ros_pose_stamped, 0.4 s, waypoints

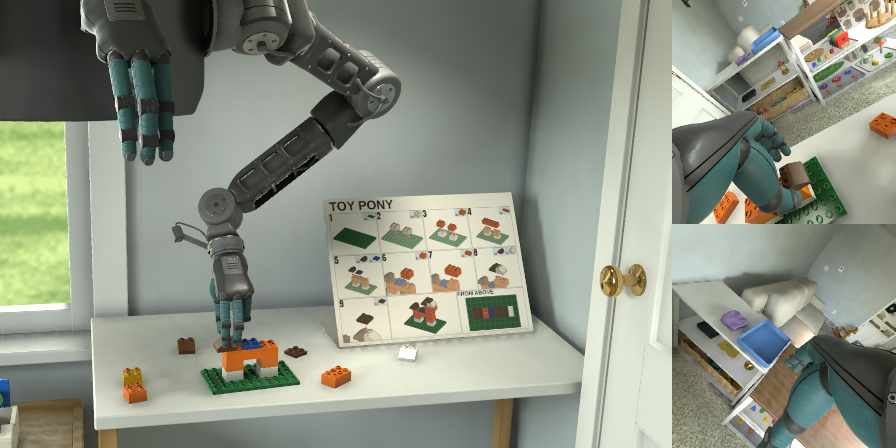R 632 -72 1355, 0 0 -100, 100 0 0, 96, tips 15 -12 123, 21 106 124, 4 106 125, -13 107 122. L -23 226 874, 0 -1 -100, -100 6 0, 47, tips 15 -15 124, 24 -77 126, 7 -77 125, -10 -42 59. Base. Camera 1579 -300 1535, -88 40 -26, 41 91 3
right_pose: {position: {x: 0.6319, y: -0.0723, z: 1.3552}, orientation: {x: -0.707, y: -0.707, z: 0.000, w: 0.000}}
right_gripper: {position: 0.0960}
right_thumb: {thumb_x: 0.0149, thumb_y: -0.0120, thumb_z: 0.1231}
right_index: {index_x: 0.0211, index_y: 0.1056, index_z: 0.1242}
right_middle: {middle_x: 0.0039, middle_y: 0.1063, middle_z: 0.1253}
right_ring: {ring_x: -0.0125, ring_y: 0.1067, ring_z: 0.1216}
left_pose: {position: {x: -0.0226, y: 0.2259, z: 0.8737}, orientation: {x: 0.686, y: -0.727, z: 0.004, w: 0.003}}
left_gripper: {position: 0.0471}
left_thumb: {thumb_x: 0.0147, thumb_y: -0.0147, thumb_z: 0.1243}
left_index: {index_x: 0.0243, index_y: -0.0767, index_z: 0.1255}
left_middle: {middle_x: 0.0066, middle_y: -0.0770, middle_z: 0.1254}
left_ring: {ring_x: -0.0099, ring_y: -0.0421, ring_z: 0.0585}
base: {forward: 0.0000, left: 0.0000, turn_left: 0.000}

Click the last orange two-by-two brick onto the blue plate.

right_pose: {position: {x: 0.6319, y: -0.0721, z: 1.3551}, orientation: {x: -0.707, y: -0.707, z: 0.000, w: 0.000}}
left_pose: {position: {x: -0.0189, y: 0.1591, z: 0.8952}, orientation: {x: 0.686, y: -0.727, z: 0.005, w: 0.003}}
left_gripper: {position: 0.0567}
left_thumb: {thumb_x: 0.0148, thumb_y: -0.0101, thumb_z: 0.1242}
left_index: {index_x: 0.0242, index_y: -0.0831, index_z: 0.1253}
left_middle: {middle_x: 0.0067, middle_y: -0.0824, middle_z: 0.1253}
left_ring: {ring_x: -0.0099, ring_y: -0.0401, ring_z: 0.0645}
base: {forward: -0.0004, left: 0.0001, turn_left: 0.000}
